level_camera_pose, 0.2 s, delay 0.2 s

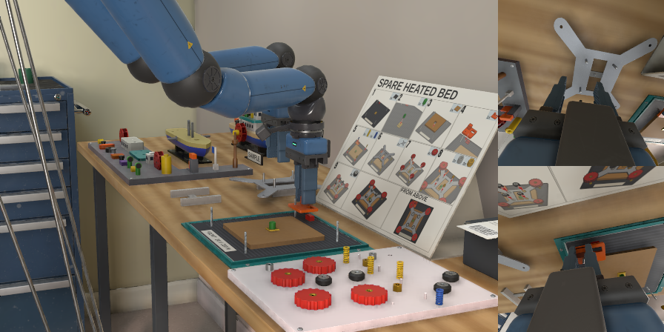R 112 369 1476, 0 100 0, 35 0 -94, 18. L 67 337 1751, 0 100 0, 36 0 -93, 54. Base. Camera 405, 0 20 98, 100 0 0
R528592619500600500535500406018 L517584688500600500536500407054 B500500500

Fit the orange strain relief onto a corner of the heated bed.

R528597619500600500535500406000
